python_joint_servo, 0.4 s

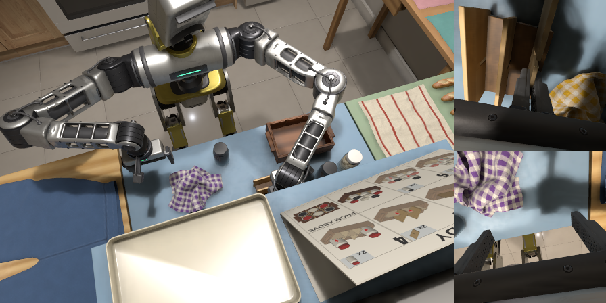R joints 118 55 -102 128 -71 89 -109, 327 -187 981, 0 0 -100, 0 -100 0, 110. L joints 96 34 -102 82 96 -82 138, 516 178 880, 1 0 -100, 100 1 1, 4. Torso joints 350. Base. Camera 713 -22 1849, -38 7 -92, 28 96 -4
right.servo_j([2.067, 0.959, -1.787, 2.238, -1.231, 1.551, -1.896])
right.gripper.move(0.110)
left.servo_j([1.670, 0.598, -1.775, 1.438, 1.667, -1.434, 2.406])
left.gripper.move(0.004)
torso.move(0.350)
base.move(0.000, 0.000, 0.000)

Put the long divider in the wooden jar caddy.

left.servo_j([1.692, 0.600, -1.760, 1.444, 1.681, -1.463, 2.409])
left.gripper.move(0.000)
